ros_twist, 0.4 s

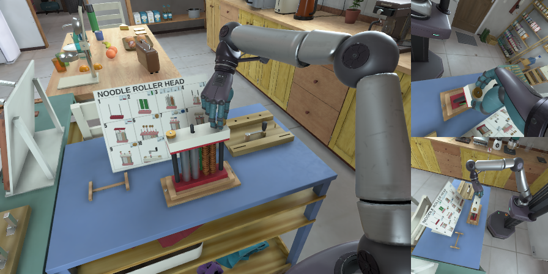R 534 126 243, -1 0 -100, -72 70 1, 36, tips 15 21 124, 23 72 125, 6 72 125, -10 40 66, -21 39 59. Base. Camera -16 361 645, 75 -25 -61, -34 -94 -3

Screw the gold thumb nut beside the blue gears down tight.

twist: {linear: {x: -0.001, y: 0.000, z: 0.000}, angular: {x: 0.00, y: 0.00, z: -0.03}}
gripper: {position: 0.032}
thumb: {thumb_x: 0.000, thumb_y: 0.011, thumb_z: 0.000}
index: {index_x: 0.000, index_y: -0.009, index_z: 0.000}
middle: {middle_x: 0.000, middle_y: -0.010, middle_z: 0.000}
ring: {ring_x: 0.000, ring_y: 0.000, ring_z: 0.000}
little: {little_x: 0.000, little_y: 0.000, little_z: 0.000}
cmd_vel: {linear: {x: 0.000, y: 0.000}, angular: {z: 0.000}}
